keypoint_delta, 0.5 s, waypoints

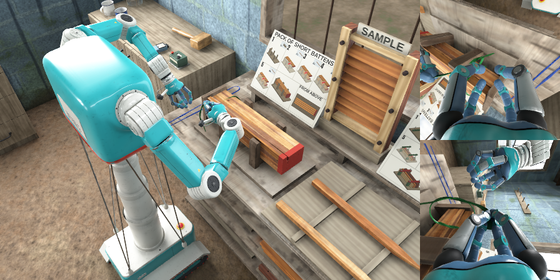R -75 1047 1251, -51 9 86, 59 -68 43, 0, tips 0 -4 125, 7 0 127, 0 5 127, -7 0 125. L -175 1096 1317, 48 84 -26, -87 44 -20, 26, tips 0 20 123, 20 0 123, 0 -20 123, -20 0 123. Base. Camera 2093, -4 71 70, 100 6 0

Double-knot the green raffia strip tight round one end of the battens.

R500500500500501500500501500t500518489i473500482m500472483r524500483 L473555487547478501538467531t500500500i500500500m500499500r500500500 B500500500
